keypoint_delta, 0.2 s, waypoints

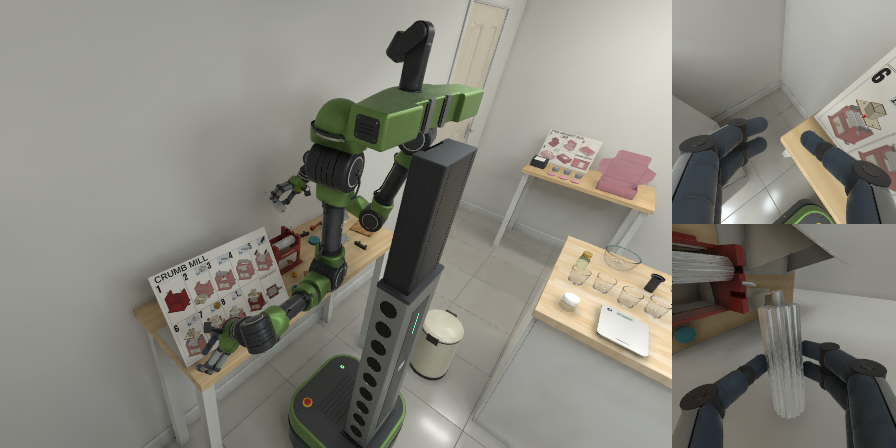R -169 709 1251, -68 49 -55, -23 -85 -48, 29, tips 0 -22 145, 12 23 146, -12 23 146. L -267 858 604, -63 77 -12, -19 0 98, 32, tips 0 25 145, 12 -24 146, -12 -24 147. Base. Camera 981, 6 53 84, 99 -11 0

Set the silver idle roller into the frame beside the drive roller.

R486502495518497479532526486t500522492i500480493m500482494 L500500500501500496499500504t500500500i500500500m500500500 B500500500
